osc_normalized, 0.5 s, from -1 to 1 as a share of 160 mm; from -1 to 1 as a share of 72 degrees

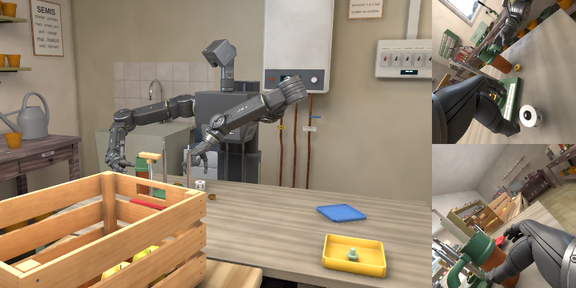R 571 -161 923, 4 100 -7, 100 -4 0, 75, tips 13 -5 104, 17 83 105, 3 83 105, -11 83 102, -23 82 89. L 466 58 917, 13 8 -99, -66 75 -2, 59, tips 13 -3 104, 20 -75 105, 5 -75 105, -8 -34 56, -18 -33 50. Base. Camera 1689 730 1302, -88 -43 -20, -43 90 1

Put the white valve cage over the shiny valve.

[0.001, 0.002, 0.003, 0.000, 0.000, 0.000, -0.87, 0.000, 0.000, 0.000, 0.000, 0.000, 0.000, 0.000, 0.000, 0.000, 0.000, 0.000, 0.000, 0.000, 0.000, 0.000, -0.064, 0.018, -0.150, 0.001, 0.000, -0.065, -0.46, 0.000, 0.000, 0.000, 0.000, 0.000, 0.000, 0.000, 0.000, 0.000, 0.000, 0.000, 0.000, 0.000, 0.000, 0.000, 0.000, 0.000, 0.000]
